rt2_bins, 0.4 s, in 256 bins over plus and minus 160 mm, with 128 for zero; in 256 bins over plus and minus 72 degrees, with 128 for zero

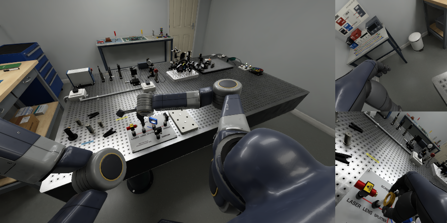R 567 -216 107, 1 -1 -100, 97 -23 1, 20, tips 15 22 124, 15 68 125, 6 45 63, -10 42 56, -22 41 51. L 424 254 334, 5 -6 -100, -11 -99 5, 96, tips 15 12 123, 21 -106 124, 4 -106 125, -13 -107 122, -28 -104 102. Base. Head -36 42. Camera 102 -51 608, 60 -44 -67, -59 -80 0

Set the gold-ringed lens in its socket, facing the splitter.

0 128 128 120 128 128 128 245 128 128 128 128 128 128 128 128 128 128 128 128 128 128 128 128 128 128 128 128 128 0 128 128 128 128 128 128 128 128 128 128 128 128 128 128 128 128 128 128 128 128
